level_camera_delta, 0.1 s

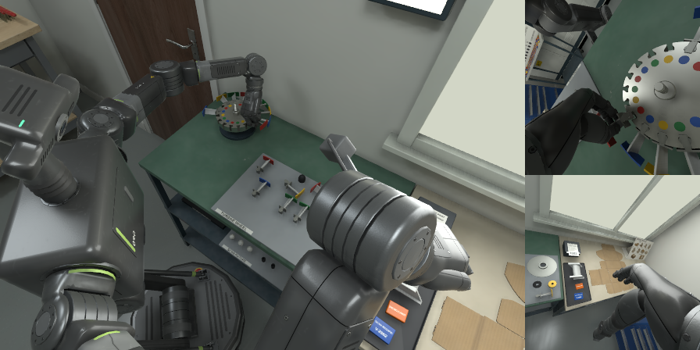R 176 402 141, 0 100 0, 98 0 22, 96, tips 15 -12 123, 21 106 124, 4 106 125, -13 107 122, -28 104 102. L -37 837 885, 34 94 9, 55 -27 79, 1, tips 15 -39 124, 23 -54 126, 6 -56 125, -10 -43 56, -22 -42 51. Base. Camera 943, -1 80 59, 100 1 0

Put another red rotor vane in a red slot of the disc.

R500500500 L500501500501504497499t502484494i498509497m500507497r500500500l500500501 B500500500
